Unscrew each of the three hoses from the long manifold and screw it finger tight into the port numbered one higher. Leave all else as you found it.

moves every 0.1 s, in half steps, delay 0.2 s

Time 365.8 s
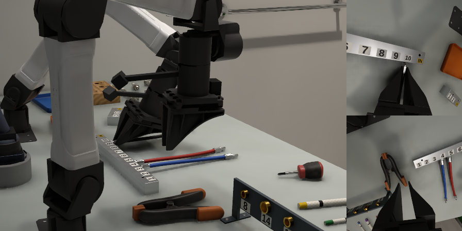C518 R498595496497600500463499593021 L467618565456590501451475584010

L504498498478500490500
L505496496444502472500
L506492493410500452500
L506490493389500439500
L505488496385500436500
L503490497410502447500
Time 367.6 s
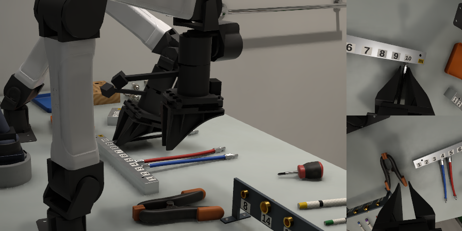C518 R498595496497600500463499593021 L467618565459591497451480585011

L504498494414500457500
L504496494388502442500
L503494492385502436500
L502494495407502446500
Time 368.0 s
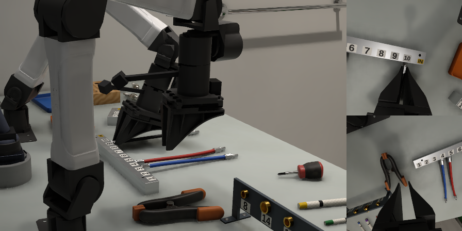C518 R498595496497600500463499593021 L467618565468592478449503586010

L501494497440500463510
L503492497478502483509
L503492497509502501500
L501496497549502523500
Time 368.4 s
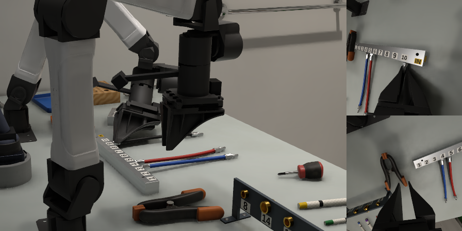C518 R498595496497600500463499593021 L468617564493572431458561568019

L500502500585502542500
L498502501610502553500
L495506504612502558500
L492508506590500548500
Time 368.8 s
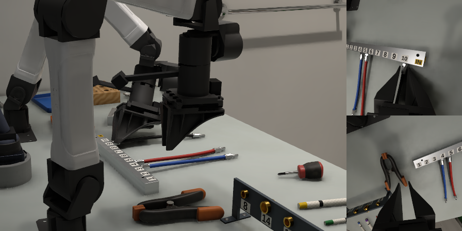C518 R498595496497600500463499593021 L467617564484584448454540579019

L492508506559500531487
L494502501523502512500
L499500498492502497500
L502498495453502477500
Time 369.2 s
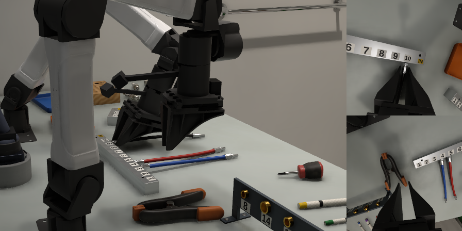C518 R498595496497600500463499593021 L467618565459591496450481585011

L506496493416502456500
L506494493387502440500
L508492492384502437500
L506492493409502446500
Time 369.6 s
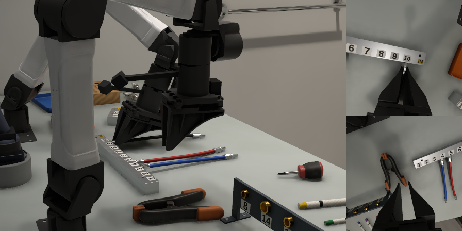C518 R498595496497600500463499593021 L467618565467592479449502586010

L505492496440500463510
L506492498477502482509
L506492498508502499500
L502498499548502521500
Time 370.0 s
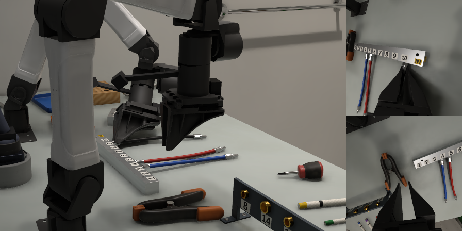C518 R498595496497600500463499593021 L468617564492572431458560568012

L500504500585502540500
L500504500607502552500
L496506502612502558500
L491508504593500549500
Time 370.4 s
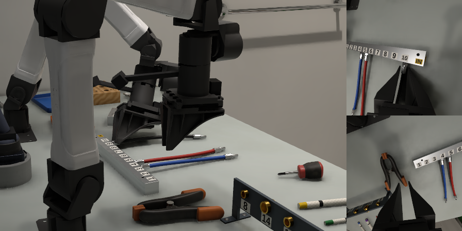C518 R498595496497600500463499593021 L467617564484584448454540579019

L489508505562502532487
L492502501523502514500
L499498498492502497500
L503496497450502476500
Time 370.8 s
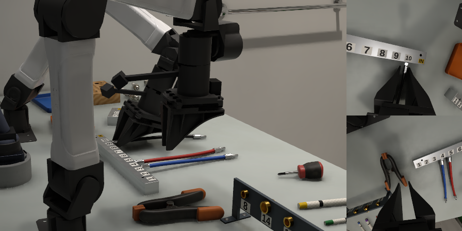C518 R498595496497600500463499593021 L467619565459591497450481585013

L505494496413502455500
L506492493387502440500
L504490494385502436500
L505490496407502446500
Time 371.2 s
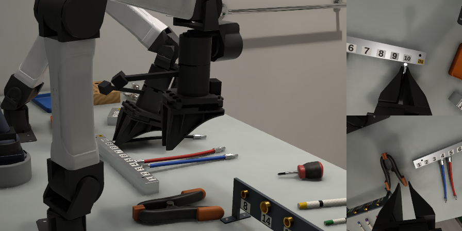C518 R498595496497600500463499593021 L467618565467592478449502586010

L503492497440502461510
L506490498477502482509
L506488498508502499500
L503496501548502521500
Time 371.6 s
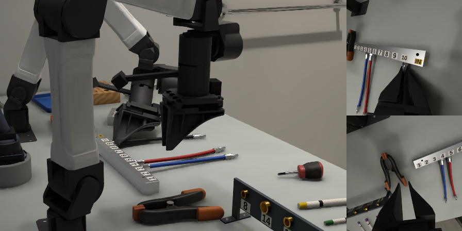C518 R498595496497600500463499593021 L468618564492572431458560568017

L501502502585502540500
L501504502610502553500
L496504502615502559500
L491506504590502548500
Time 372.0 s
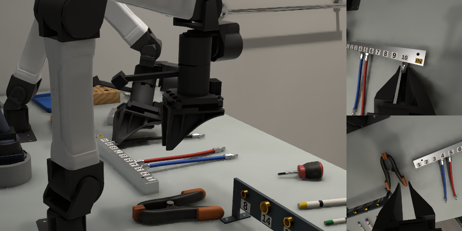C518 R498595496497600500463499593021 L467617564484583447454541578019

L489506505563502534487
L492504501534502518500
L497504499
hold
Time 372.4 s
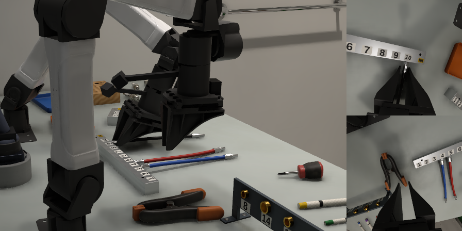C518 R498595496497600500463499593021 L467618565459591497451481585019

hold
hold
L502500499495500498500
L504498498480500489500
L506496498444500472500
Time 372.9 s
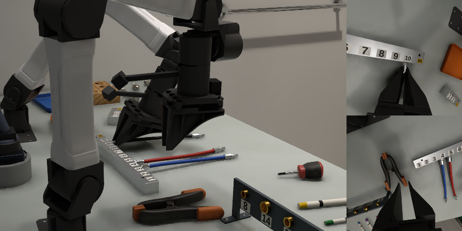C518 R498595496497600500463499593021 L467618565456590501451475584010

L507496497410500452500
L509494496387500440500
L507492497385500436500
L507492497412500447500
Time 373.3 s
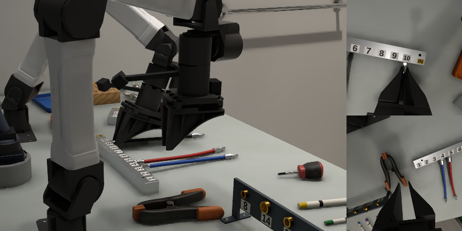C518 R498595496497600500463499593021 L467618565471591470449512585010

L506494498442502462510
L508492499479502481509
L507492497508502499500
L501500497549500523500
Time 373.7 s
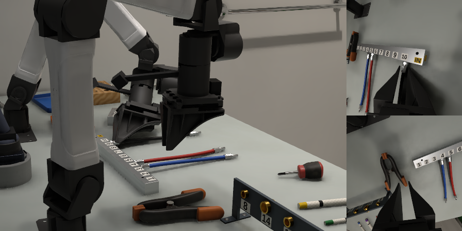C518 R498595496497600500463499593021 L468617564493571430459562567020

L497508499585502542500
L496506500608502554500
L492506501614502558500
L490506502592500547500
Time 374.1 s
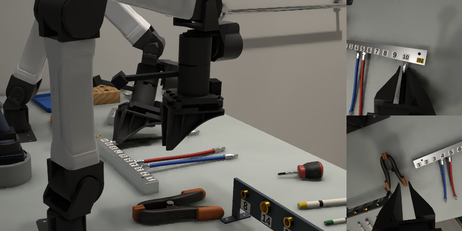C518 R498595496497600500463499593021 L468618564481587454452532582019

L490508502559502531487
L494504501523502514500
L500500500492502497500
L507498495450500476500
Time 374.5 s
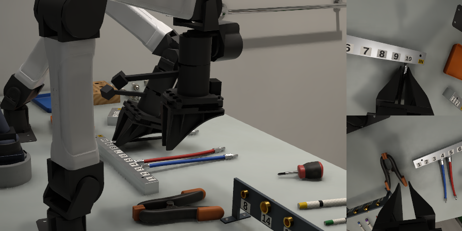C518 R498595496497600500463499593021 L467619565458591499451478584011

L509494496413500455500
L508494494389500439500
L509492496387500435500
L507492497409500446500
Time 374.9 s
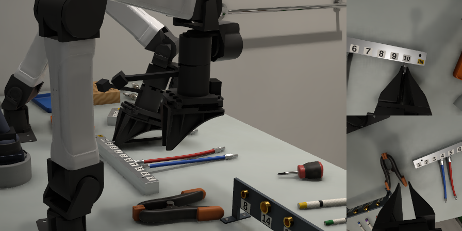C518 R498595496497600500463499593021 L467618565471591470449512585010

L507494497441502460510
L508492499478502479509
L508492499509502496500
L502500499549502523500
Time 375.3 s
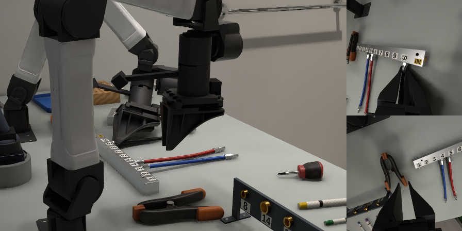C518 R498595496497600500463499593021 L468618564493571430458562567020

L498508501585502542500
L498506501608502554500
L493506503614502558500
L489506505593502549500
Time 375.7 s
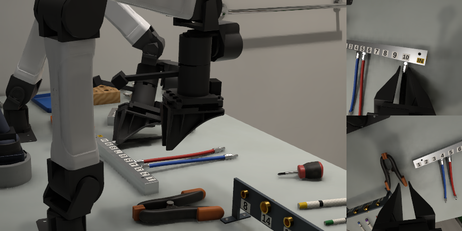C518 R498595496497600500463499593021 L468618564481587454452532582019

L491506504562502532487
L494502502523500512500
L501498497489500496500
L503498497451502477500
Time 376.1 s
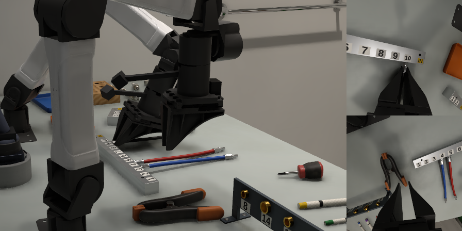C518 R498595496497600500463499593021 L467619565458591499451479584010

L507494495414500457500
L507492495390500441500
L507490495385500436500
L505490496406500444500
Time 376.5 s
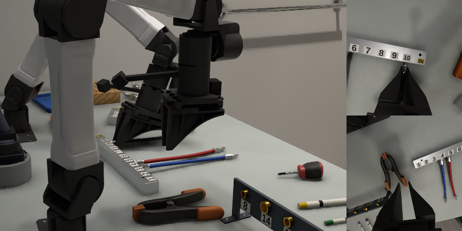C518 R498595496497600500463499593021 L467618565471591471449511586010

L503490497440502461510
L504490500479502481509
L504490498510502498500
L500498500549502523500
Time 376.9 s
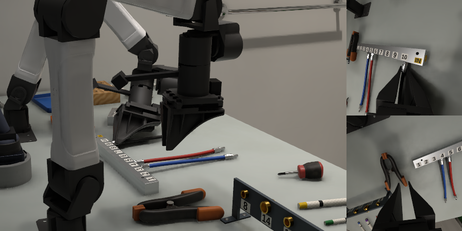C518 R498595496497600500463499593021 L468618564493571430459562567020

L498506501584502542500
L499506503608502554500
L493506503614502558500
L489506505590500548500
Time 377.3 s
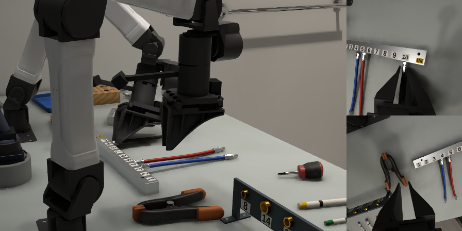C518 R498595496497600500463499593021 L468618564481587454452532582019

L489508505560500533487
L494504501523502514500
L499500498492502497500
L503498497453502477500
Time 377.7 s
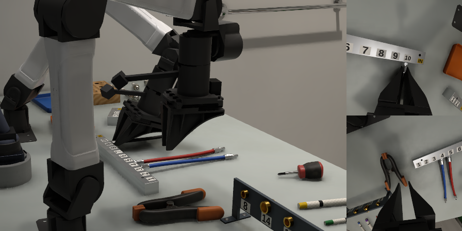C518 R498595496497600500463499593021 L467618565458591498450479584010

L507496495416502456500
L506494493390502441500
L506492493385502436500
L504492494407502446500
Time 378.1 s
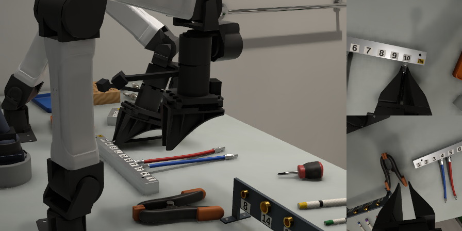C518 R498595496497600500463499593021 L467618565471591470449512585010

L505494496440502461510
L506492498477502482509
L507492495509502496500
L503498497548502521500
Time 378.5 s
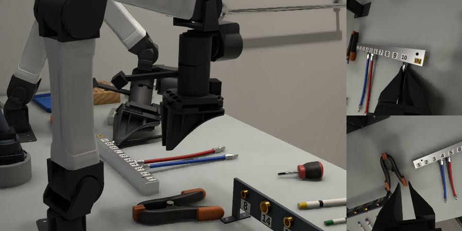C518 R498595496497600500463499593021 L468618564493571430458562567020

L500506500585502540500
L499506503608502554500
L493506503612502558500
L487508506590502548500
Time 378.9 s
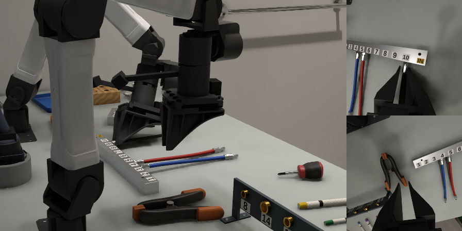C518 R498595496497600500463499593021 L468618564481587455452532582019

L487508506563502534487
hold
L497504499514500507500
L497504499506500504500
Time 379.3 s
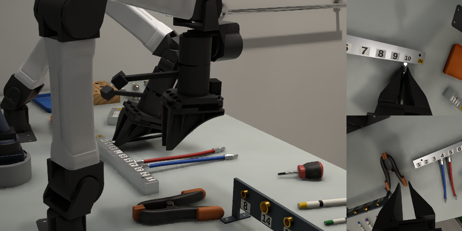C518 R498595496497600500463499593021 L466619565457590499451478584010

hold
hold
L500502500495500498500
L502500499478500490500
L506498498444502472500
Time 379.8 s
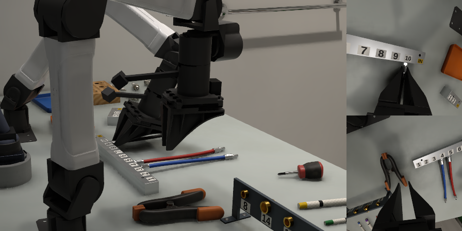C518 R498595496497600500463499593021 L466619565456590501451475584010

L509494496412502453500
L512492497389502439500
L510490498385502436500
L508490499409502446500
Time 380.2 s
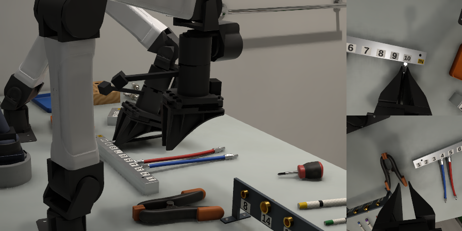C518 R498595496497600500463499593021 L467619565467592478449503586010

L506490499441502460510
L505488502479500481509
L503490501509500501500
L498498501549500523500
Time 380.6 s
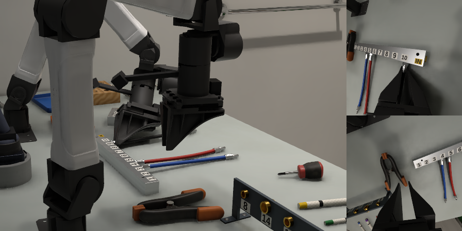C518 R498595496497600500463499593021 L468618564492572431458560568014

L494506502585502542500
L496504500608504554500
L492504501612502558500
L486506502590500548500
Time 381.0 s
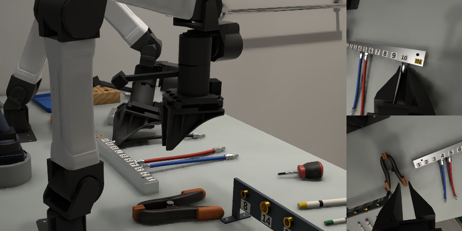C518 R498595496497600500463499593021 L467618564484584448453541579019

L486508502562500532487
L491504499523502514500
L501498497492502497500
L505496496450502476500
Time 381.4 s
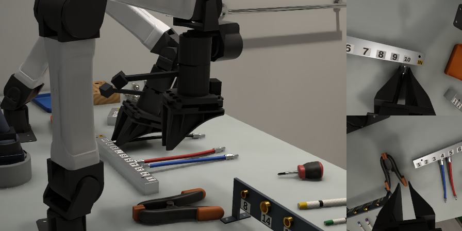C518 R498595496497600500463499593021 L466618565459591496450481585015

L507494497413502455500
L509492496389500439500
L509490496385500436500
L507490497407500446500
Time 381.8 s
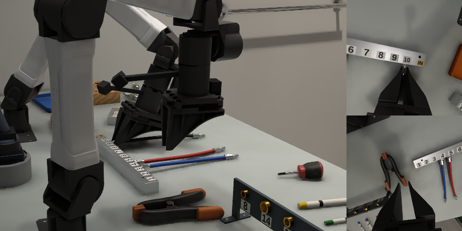C518 R498595496497600500463499593021 L467618565467592478450502586010

L506490498440502463510
L509488501479502481509
L506488499510500498500
L503498501549500523500
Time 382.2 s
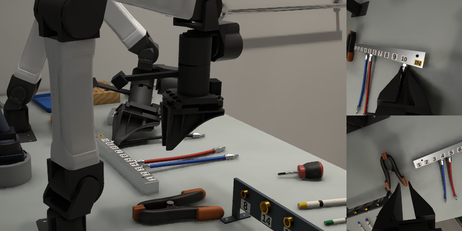C518 R498595496497600500463499593021 L467618564492572431458560568020

L500506500585502542500
L497506499608502554500
L491506499612502558500
L486508504590500548500
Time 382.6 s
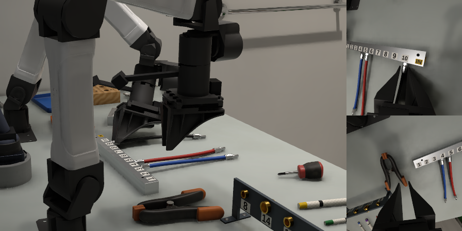C518 R498595496497600500463499593021 L467617564484584448454540579019

L488508503560500533487
L494504501523502512500
L502500499491502495500
L506498498450502476500
